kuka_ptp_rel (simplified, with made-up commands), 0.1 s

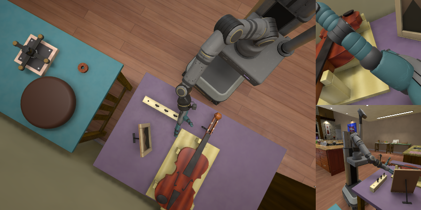R joints 38 50 33 94 64 31 -35, 593 64 73, 0 90 -44, 94 -15 -29, 81, tips 103 6 29, 23 120 81, 4 129 85. Torso joints 425. Base. Camera 679 -84 1108, -6 -5 -100, -67 74 0

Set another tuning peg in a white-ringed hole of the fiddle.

PTP_REL {A1 0.13, A2 -0.12, A3 -0.17, A4 -0.14, A5 -0.52, A6 0.51, A7 -0.22}
GRIP(80.1)
SET_thumb({thumb_x -3.1, thumb_y -4.6, thumb_z 13.4})
SET_index({index_x -2.0, index_y -13.0, index_z 13.0})
SET_middle({middle_x 0.1, middle_y -18.4, middle_z 14.4})
